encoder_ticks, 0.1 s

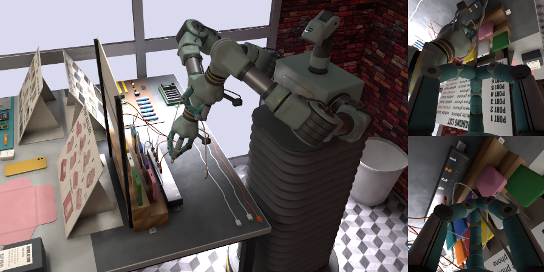R joints 118 17 -116 102 113 -81 114, 553 -68 224, 37 -6 -93, 92 -13 38, 0, tips 0 -5 147, 8 3 147, -8 4 147. L joints 116 23 -78 80 -104 109 104, 531 32 441, 18 -37 -91, 29 91 -31, 0, tips 0 7 134, 7 -4 134, -6 -3 134. Torso joints 371. Base. Camera 1034 943 1116, -41 -70 -59, -87 49 3
3393,2247,723,3212,3338,1130,3344,0,0,-5,147,8,3,147,-8,4,147,3370,2308,1156,2959,866,3293,3233,0,0,7,134,7,-4,134,-6,-3,134,371,0,0,2048

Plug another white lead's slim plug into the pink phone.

3375,2169,716,2961,3492,1058,3287,0,0,2,143,-4,-3,141,3,-2,140,3321,2342,1161,2945,870,3295,3370,0,0,0,129,-1,1,128,3,2,127,371,0,0,2048
